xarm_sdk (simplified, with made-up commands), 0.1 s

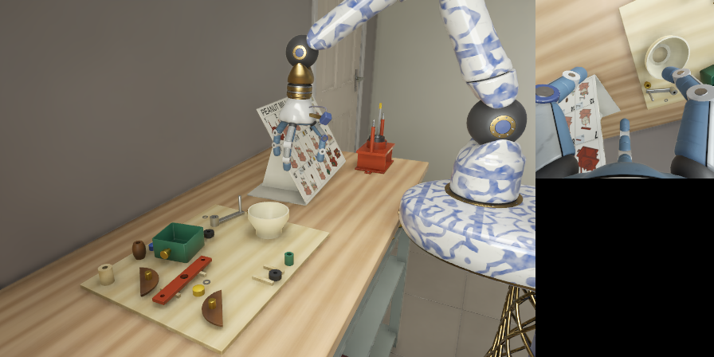R 481 121 175, 5 3 -100, 77 63 6, 114, tips 0 -65 146, 56 32 147, -56 33 147. Base. Camera 78 971 475, 46 -81 -35, -87 -49 -2
arm.set_servo_cartesian([481.1, 121.4, 175.2, 176.6, 0.4, 129.4])
arm.set_gripper_position(684)
arm.move_thumb(0.0, -65.4, 146.1)
arm.move_index(56.4, 32.3, 146.5)
arm.move_middle(-56.5, 32.6, 146.7)
base.move(0.0, 0.0, 0.0)

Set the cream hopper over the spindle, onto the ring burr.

arm.set_servo_cartesian([488.8, 171.4, 157.7, 177.7, 0.1, 129.6])
arm.set_gripper_position(685)
arm.move_thumb(0.0, -64.8, 146.0)
arm.move_index(56.8, 32.4, 146.5)
arm.move_middle(-56.4, 32.7, 146.6)
